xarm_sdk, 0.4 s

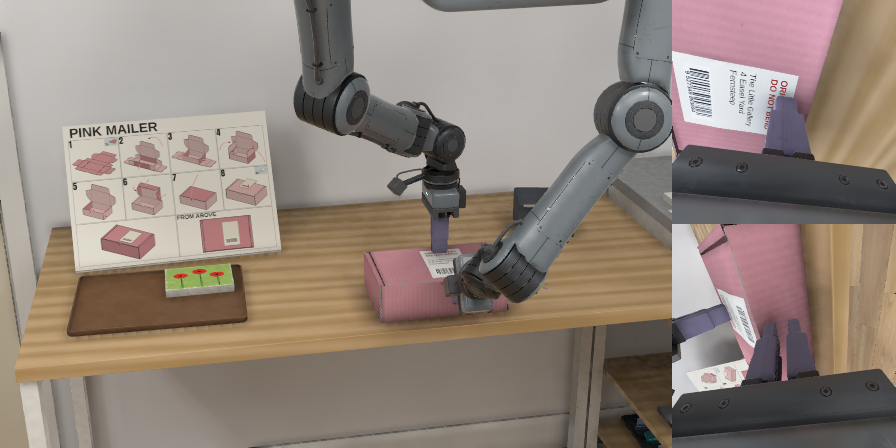R 221 -15 798, 82 -3 -57, -57 2 -82, 12. L 372 -19 826, 0 0 -100, 100 -3 0, 0. Base. Camera -1344 467 1585, 92 -15 -37, -18 -98 -2
right.set_servo_cartesian([220.5, -15.5, 797.5, -124.7, 0.0, -91.8])
right.set_gripper_position(111)
left.set_servo_cartesian([372.4, -19.1, 825.7, 179.9, -0.2, 88.1])
left.set_gripper_position(0)
base.move(0.0, 0.0, 0.0)

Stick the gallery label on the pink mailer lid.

right.set_servo_cartesian([226.9, -16.2, 784.6, -124.9, 0.0, -91.8])
left.set_servo_cartesian([333.3, -18.4, 822.7, 180.0, -0.1, 88.2])
left.set_gripper_position(1)
